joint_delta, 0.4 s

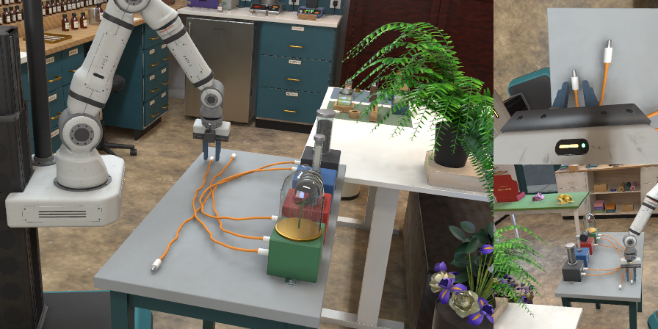R joints -12 16 130 24 31 -85, 447 126 22, 5 22 -97, 97 -24 -1, 26. Torso joints 362. Camera 290 -1605 687, 14 92 -37, 99 -13 6

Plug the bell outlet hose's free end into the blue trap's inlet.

R498513503512484489500
